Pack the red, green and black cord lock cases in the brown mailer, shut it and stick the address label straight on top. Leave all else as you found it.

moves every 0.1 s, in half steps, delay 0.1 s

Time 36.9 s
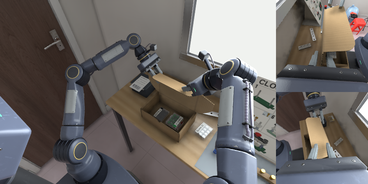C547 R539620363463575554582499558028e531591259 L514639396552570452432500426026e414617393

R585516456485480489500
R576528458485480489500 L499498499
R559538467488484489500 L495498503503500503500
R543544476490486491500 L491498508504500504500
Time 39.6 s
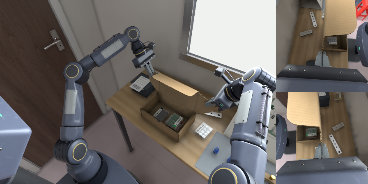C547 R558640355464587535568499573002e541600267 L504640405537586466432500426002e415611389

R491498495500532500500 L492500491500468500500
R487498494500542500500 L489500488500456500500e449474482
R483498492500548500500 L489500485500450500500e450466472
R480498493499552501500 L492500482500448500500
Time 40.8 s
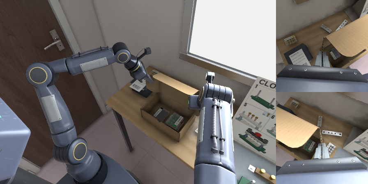C547 R548640353510586550598500480002e518583250 L502640396549586514528500404002e398588365

R482498508500552500500 L509500481499448501500
R481500507500552500500 L509500481500448500500
R482502502505544497500 L505502480503456494500
R481506497509534492500 L500504482507466490500
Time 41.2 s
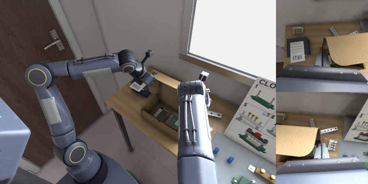C547 R544640355529586542583499444002e514581253 L504640392540586532563500423002e403585361

R481510488518522486500 L492510479513478485500
R481514483523510480500 L485514478520488480500
R482518478526504477500 L480518477524496476500
R482520478527502476500 L480522480525498475500
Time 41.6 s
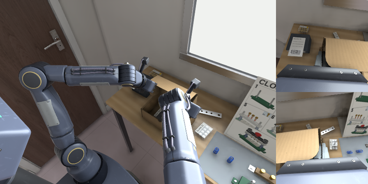C547 R541642353545576547572500431002e510579249 L502642388542576549576499435002e400582354

R482524478525502475500 L480524480527498476500
R483524480525502475500 L482526481526498477500
R486526482525502475500 L482528484527500476500
R488526484524500476500 L484528485526500477500
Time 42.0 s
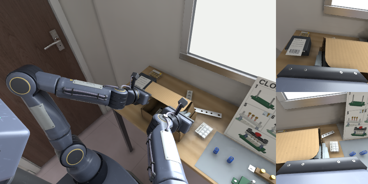C547 R537647349557555560572501430002e507579244 L499647384555556563576498435002e396581349

R491522486520498478500 L487526488523502480500
R494518489517496481500 L490522491519504485500e527510532
R495510493511496485500 L491514495514504491500
R496504496505498491500 L493508496508502497516
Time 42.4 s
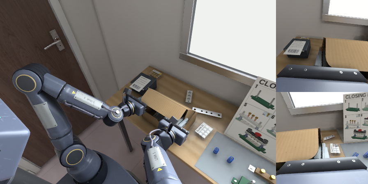C547 R535652346563535569574500432002e508579249 L496652381563534569574499433002e400582353

L497504497
R499500499 L499502499500500500500
hold
L499498499
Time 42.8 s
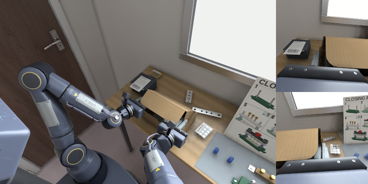C547 R534653345564531570574499433002e509579251 L495653381565531570573501432018e402582355

L491494492
L483490483
R500498497501500499500 L472486472
L461482468
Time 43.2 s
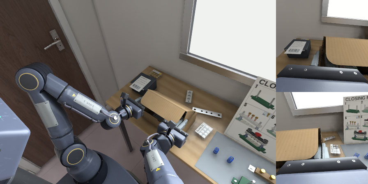C547 R534653345564531570574499433002e509579251 L494652379565531570573500432018e400582353

L455478478499500501500
R499498499 L456478498496500504482
L467476522486498509500
L484474536478498515500
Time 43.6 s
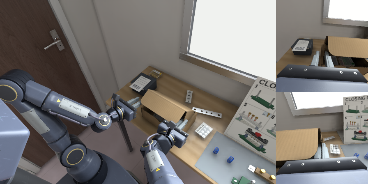C547 R534653345564531571575499433002e509579251 L485648375564533569573501432018e387580340

L501472538474500517500
L515474535471502517500
L522476536469504520500
L526478534469508523500
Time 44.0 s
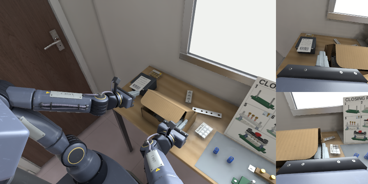C547 R534653345564531571574499433002e509579251 L484643383559552562574497432000e380580331

L531482528467512524500
L539486522467518524500
L549490514467524522500
L554496503473530516500
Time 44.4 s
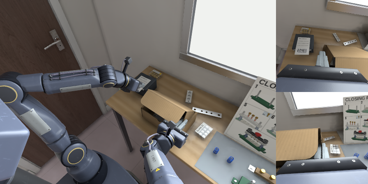C547 R534653345564531570574499433002e509579251 L492638390552575541569492428000e388580342

L562504491477536511500
L570512479482542505500e563518559
L576520469486544501500e563522556
L580524462490544496500
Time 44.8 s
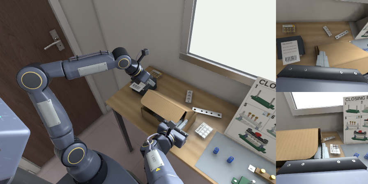C547 R534653345564531570574499433002e509579250 L505639389552585512549483414000e401583356

L577528459491542495500
L570528458493538493500
L554526460494532492500
L529524467495522493500
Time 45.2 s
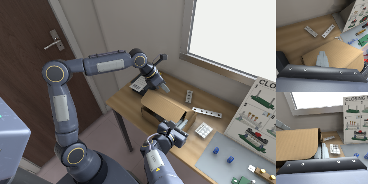C547 R534653345564531570574499433002e509579250 L522645381554583489520475405000e415589367

L506520476498510496500
L495514485
L492508491500500500500
hold
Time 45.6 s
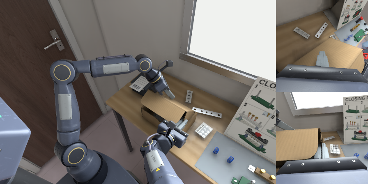C547 R534653345564531571574499433002e509579250 L526650375555581482509473404000e417592370

L497502497
hold
hold
R500496500501500499516
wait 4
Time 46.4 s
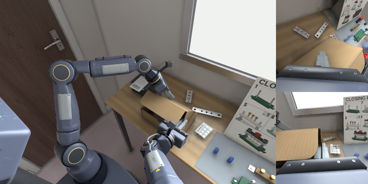C547 R534653345563531571575499434002e509579250 L525651375555581482509473404000e417592370

R499500499
R496500496
R489496488
R482490478
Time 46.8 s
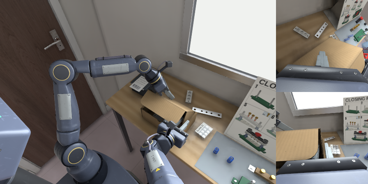C547 R534653345564530571575499433018e509579251 L525651375555581482509473404000e417592370

R474484466
R472480456499500501500
R483478450497500503500
R497472449493500505482
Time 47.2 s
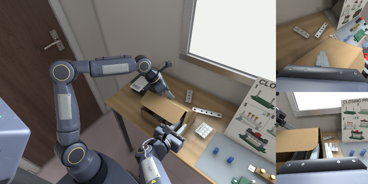C547 R530650339564531571575499433018e506579241 L525651375555581482509473404000e417592370

R505468456484500512500
R500462470478498518500
R488462489474492523500
R479464500473490524500
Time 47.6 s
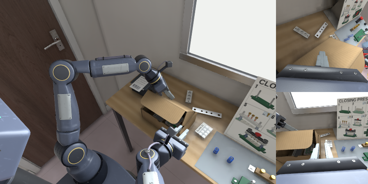C547 R529643330560543567575498434010e500583221 L525651375555581482509473404000e417592370

R468472512470484524500
R459480522469476523500
R450488535470468519500
R447494544475462516500
